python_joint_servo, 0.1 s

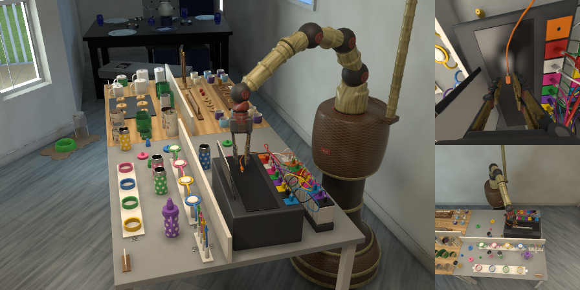R joints 3 34 31 55 13 54 -65, 792 6 213, 12 17 -98, -81 58 0, 28. Torso joints 287. Base. Camera 1840 1162 1102, -55 -69 -47, -78 63 -1
arm.servo_j([0.058, 0.587, 0.548, 0.964, 0.226, 0.934, -1.130])
arm.gripper.move(0.028)
torso.move(0.287)
base.move(0.000, 0.000, 0.000)

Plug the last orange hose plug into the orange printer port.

arm.servo_j([0.058, 0.585, 0.555, 0.970, 0.217, 0.924, -1.127])
